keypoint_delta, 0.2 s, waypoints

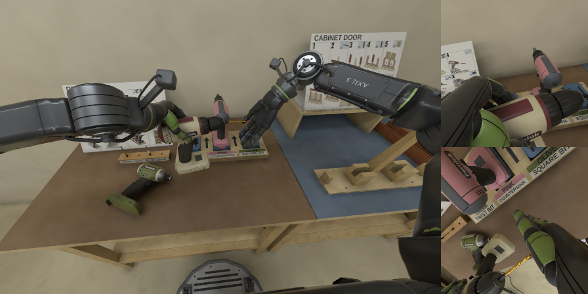R 41 271 375, -94 20 -27, 16 98 13, 29, tips 55 104 75, 26 141 100, 4 154 102, -18 145 97, -39 121 88. L -97 272 336, 47 86 21, 26 9 -96, 45, tips 15 -14 125, 21 -75 126, 4 -73 125, -13 -70 122, -28 -71 109. Base. Camera 540, 0 71 70, 100 0 0

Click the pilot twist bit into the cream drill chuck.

R484498500503539504512527506t500500499i500503496m501500500r500500500l499502497 L499497499497498515504501487t505453483i500526493m501513497r501505499l500502500 B500500500
